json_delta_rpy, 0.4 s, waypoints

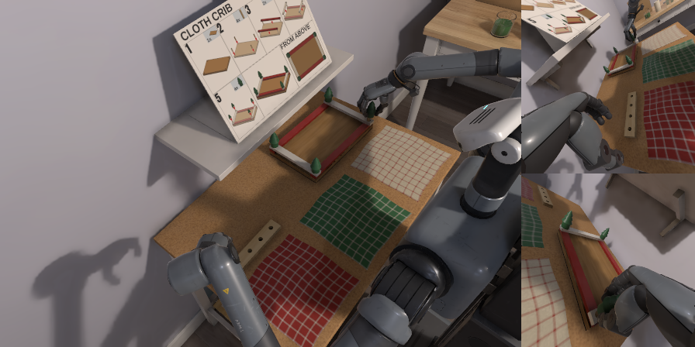R 518 -388 87, 5 4 -100, 78 62 6, 19, tips 16 28 123, 25 62 125, 6 64 125, -14 43 56. L 441 387 187, 3 -4 -100, -62 78 -5, 58, tips 17 -10 123, 27 -84 125, 6 -84 124, -13 -40 67. Base. Camera 15 584 1058, 49 -41 -77, -72 -69 -9

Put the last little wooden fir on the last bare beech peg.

{"right": {"position": {"x": 3.3, "y": 0.2, "z": -1.1}, "grip": 0.04, "thumb": {"thumb_x": 1.0, "thumb_y": 9.8, "thumb_z": -2.1}, "index": {"index_x": 0.0, "index_y": -3.4, "index_z": -0.9}, "middle": {"middle_x": 0.0, "middle_y": -5.7, "middle_z": -2.2}, "ring": {"ring_x": 0.1, "ring_y": -0.2, "ring_z": 0.1}}, "left": {"position": {"x": -0.1, "y": -0.1, "z": -0.8}, "thumb": {"thumb_x": -0.1, "thumb_y": 0.0, "thumb_z": 0.7}, "index": {"index_x": -0.4, "index_y": -0.2, "index_z": 0.0}, "middle": {"middle_x": 0.0, "middle_y": 0.2, "middle_z": 0.0}, "ring": {"ring_x": -0.1, "ring_y": 0.1, "ring_z": -0.3}}, "base": {"forward": -0.1, "left": 0.0, "turn_left": 0.1}}
